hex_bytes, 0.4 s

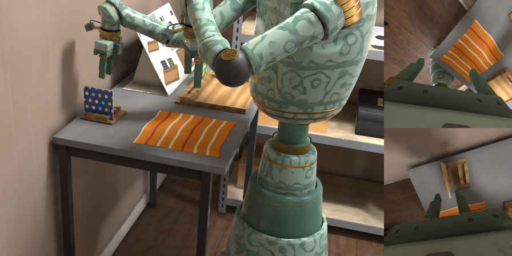R -254 626 1772, -12 99 4, 31 0 95, 35. L 29 546 1548, 0 100 0, -23 0 97, 110. Base. Camera 800, 2 42 91, 100 -5 0

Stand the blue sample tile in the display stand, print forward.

7CD7FEADE7FD7F8803C5A800800800800800800000800800800
